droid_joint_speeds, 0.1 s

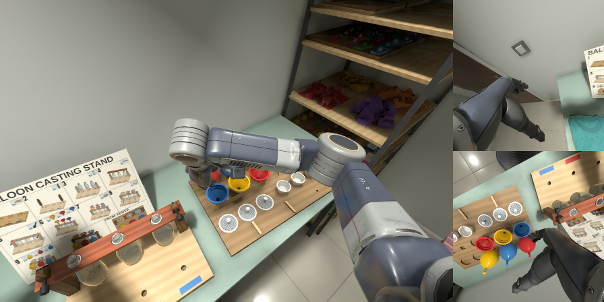R joints 9 78 -78 93 53 -103 -66, 506 -35 1103, 76 -44 -48, -31 41 -86, 96, tips 15 -13 123, 24 106 124, 7 106 126, -10 41 66, -21 39 59. L joints 50 95 64 84 -54 -107 -68, 162 683 1245, 0 -1 -100, -60 -80 0, 96, tips 15 12 123, 21 -106 124, 4 -106 125, -13 -107 122, -28 -104 102. Torso joints 683. Base. Camera 115 -9 1548, 71 -10 -70, -13 -99 0

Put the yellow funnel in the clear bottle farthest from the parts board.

[0.27, -0.12, 0.36, -0.18, 0.16, 0.14, 0.13, 0.00, 0.000, 0.000, 0.000, 0.000, 0.000, 0.000, 0.000, 0.000, 0.000, 0.000, 0.000, 0.000, 0.000, 0.000, 0.000, 0.00, 0.00, 0.00, 0.00, 0.00, 0.00, 0.00, 0.00, 0.000, 0.000, 0.000, 0.000, 0.000, 0.000, 0.000, 0.000, 0.000, 0.000, 0.000, 0.000, 0.000, 0.000, 0.000, 0.000, 0.000, 0.000, 0.00]
